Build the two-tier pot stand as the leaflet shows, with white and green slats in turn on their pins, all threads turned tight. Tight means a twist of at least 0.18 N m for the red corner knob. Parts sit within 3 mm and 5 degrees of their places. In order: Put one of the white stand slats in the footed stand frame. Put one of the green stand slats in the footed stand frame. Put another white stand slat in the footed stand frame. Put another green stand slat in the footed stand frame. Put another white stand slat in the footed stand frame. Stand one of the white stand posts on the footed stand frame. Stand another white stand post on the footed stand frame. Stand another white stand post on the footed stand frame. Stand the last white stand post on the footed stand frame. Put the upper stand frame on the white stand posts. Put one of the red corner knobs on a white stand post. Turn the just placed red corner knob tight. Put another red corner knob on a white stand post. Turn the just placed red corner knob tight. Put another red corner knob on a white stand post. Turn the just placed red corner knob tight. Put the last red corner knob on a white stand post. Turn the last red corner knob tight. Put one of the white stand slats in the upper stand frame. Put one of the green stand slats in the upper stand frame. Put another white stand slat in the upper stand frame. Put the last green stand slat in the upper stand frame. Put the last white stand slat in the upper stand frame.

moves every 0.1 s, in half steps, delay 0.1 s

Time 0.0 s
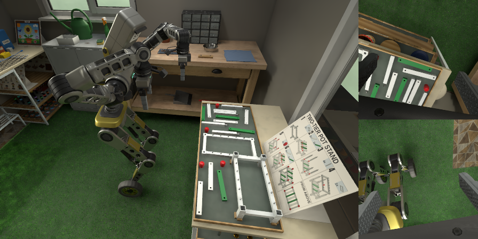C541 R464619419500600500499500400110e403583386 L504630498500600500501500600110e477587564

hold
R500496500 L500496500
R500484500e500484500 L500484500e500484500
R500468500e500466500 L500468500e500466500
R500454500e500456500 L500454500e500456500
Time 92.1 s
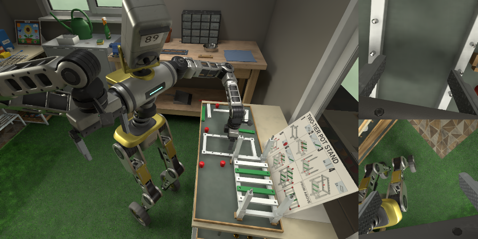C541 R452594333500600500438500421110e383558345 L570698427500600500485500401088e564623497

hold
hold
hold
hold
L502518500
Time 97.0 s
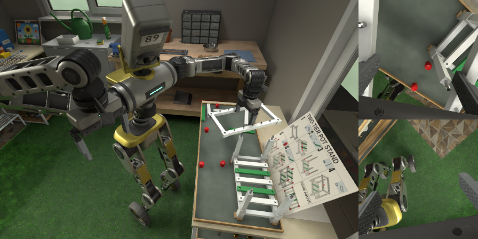C541 R452594333500600500438500421110e383558345 L576645417500600500535500406102e570606487

L511476419500446498500
L511482417498446498500e503484418
L511488417498448500500e497482422
L513492417500450500500
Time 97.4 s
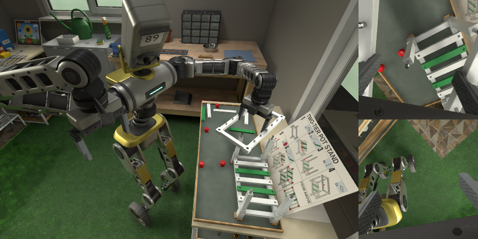C541 R452594333500600500438500421110e383558345 L579640399500600500571501429102e572603468

L511498417500450498500
L511502417498454498500
L511510419498458498500
L511518421500462498500
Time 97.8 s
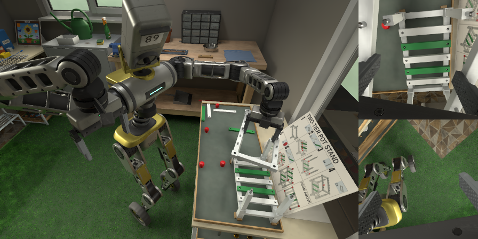C541 R452594333500600500438500421110e383558345 L582640381500600500592501461102e569601450

L509526425500466500500
L507534443498478500500
L506536464498488498500
L505522484
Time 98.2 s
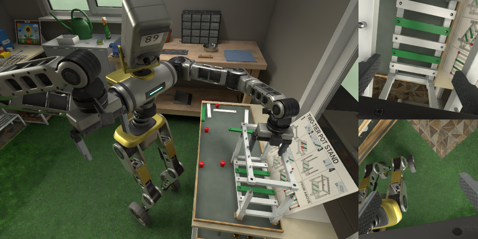C541 R452594333500600500438500421110e383558345 L583646365499600500599501485102e562602434

hold
hold
hold
hold
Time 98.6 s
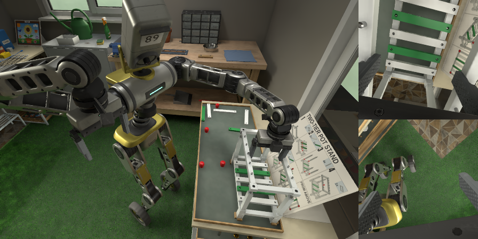C541 R452594333500600500438500421110e383558345 L584649363500600500599500487102e561603431

L500500500
L498502500
L498508500
L500512500
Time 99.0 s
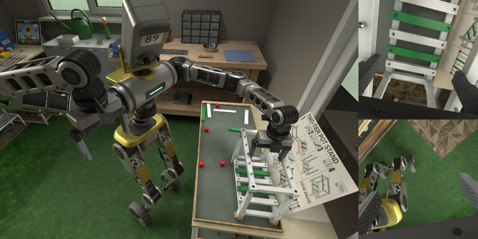C541 R452594333500600500438500421110e383558345 L584650363500600500599500487102e561604431

L500514500
L500510500
L498506500
L498504500498500502500
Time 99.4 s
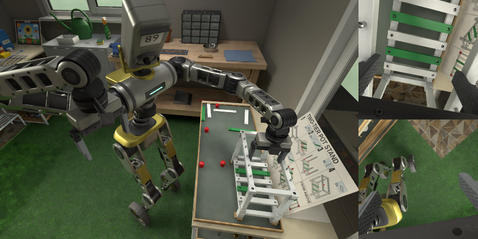C541 R452594333500600500438500421110e383558345 L584653363501600501599499487102e561605431

hold
hold
hold
L504496494494500502500
L505494492492500502500
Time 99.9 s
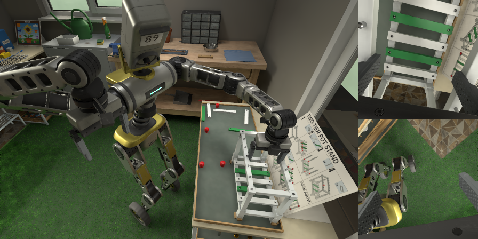C541 R452594333500600500438500421110e383558345 L584654363501600501599499487102e561605431

L505494492
L504498494
L498500500
L493500508
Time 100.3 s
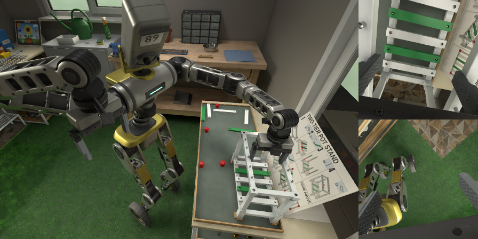C541 R452594333500600500438500421110e383558345 L585653362501600499599499487102e560605430

L489500515
L487498515
L491498511
L496498502
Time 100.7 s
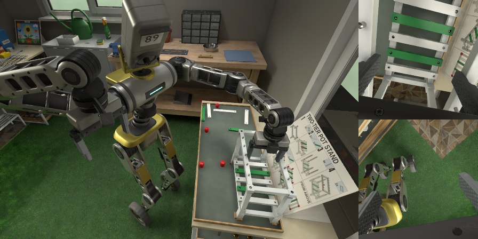C541 R452594333500600500438500421110e383558345 L583653365501600499599499487102e563606434

L504498496
L509498489
hold
L502494496
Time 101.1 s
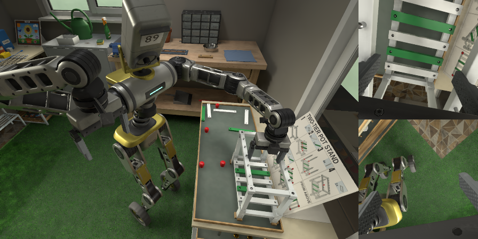C541 R452594333500600500438500421110e383558345 L584654364500600498599500487102e562607434

hold
hold
hold
L500502500
L500510500
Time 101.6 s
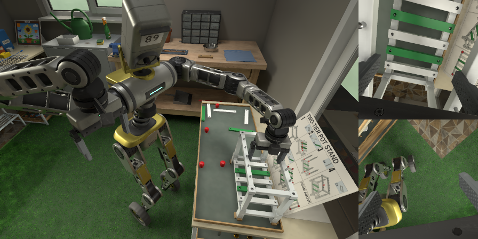C541 R452594333500600500438500421110e383558345 L584654363500600498599500487102e562606433

L500514500
L498512500e500500502
L498504500
hold
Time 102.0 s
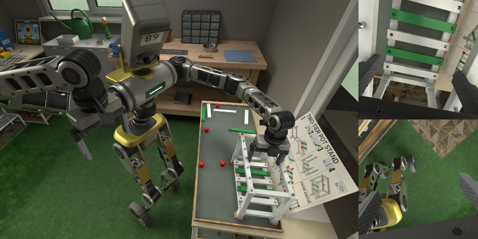C541 R452594333500600500438500421110e383558345 L584657363499600497599500487102e562607433

hold
hold
hold
L500502500500500500490
L500502500500500500490
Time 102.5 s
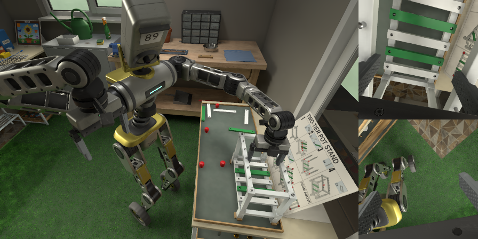C541 R452594333500600500438500421110e383557345 L584657363499600497599500487097e562607433

L500502500500500500496
hold
hold
hold
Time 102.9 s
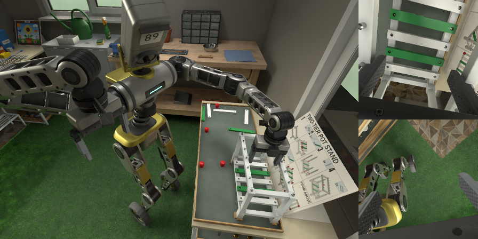C541 R452594333500600500438500421110e383557345 L584657363499600497599500487088e562607433

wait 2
L500478500
L500456504
L499438520500502500500
L497436542500506500500
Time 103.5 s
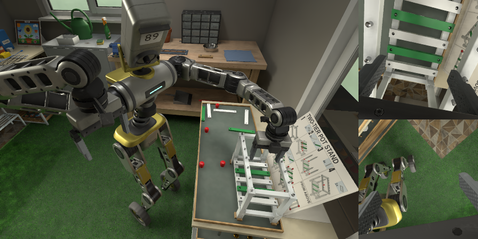C541 R452594333500600500438500421110e383557345 L584651364499600497599500487088e562605433

L493454579500508500500
Re500502500 L489478611502512500460e541498614
L488500627502514500460e534508628
L486514631502516502460e520514633
